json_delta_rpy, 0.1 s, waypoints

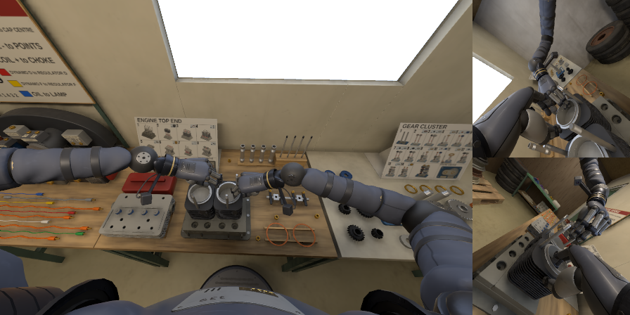R 417 -7 181, 16 27 -95, -6 96 26, 10, tips 18 36 124, 24 63 125, 11 61 126, -10 43 56, -22 42 51. L 413 100 262, 20 -33 -92, 5 94 -32, 24, tips 15 -27 124, 24 -67 125, 6 -67 125, -10 -40 66, -22 -39 59. Base. Head 2 49. Camera 132 4 738, 65 2 -76, 3 -100 0

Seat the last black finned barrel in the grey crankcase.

{"right": {"position": {"x": -3.0, "y": 0.3, "z": 13.3}, "rotation": {"roll": 1.3, "pitch": -0.2, "yaw": 0.4}, "grip": 0.00, "thumb": {"thumb_x": 2.4, "thumb_y": 39.5, "thumb_z": -22.9}, "index": {"index_x": -3.9, "index_y": -19.3, "index_z": -7.9}, "middle": {"middle_x": -5.3, "middle_y": -21.1, "middle_z": -12.3}, "ring": {"ring_x": 0.7, "ring_y": -0.5, "ring_z": -0.6}, "little": {"little_x": 0.5, "little_y": 0.0, "little_z": 0.0}}, "left": {"position": {"x": -2.5, "y": -1.1, "z": 1.0}, "rotation": {"roll": 0.1, "pitch": -0.2, "yaw": 0.0}, "thumb": {"thumb_x": 0.1, "thumb_y": -0.4, "thumb_z": 0.1}, "index": {"index_x": 0.0, "index_y": -0.3, "index_z": 0.2}, "middle": {"middle_x": 0.0, "middle_y": 0.7, "middle_z": 0.0}, "ring": {"ring_x": 0.0, "ring_y": -0.1, "ring_z": 0.0}, "little": {"little_x": 0.2, "little_y": 0.0, "little_z": 0.0}}}
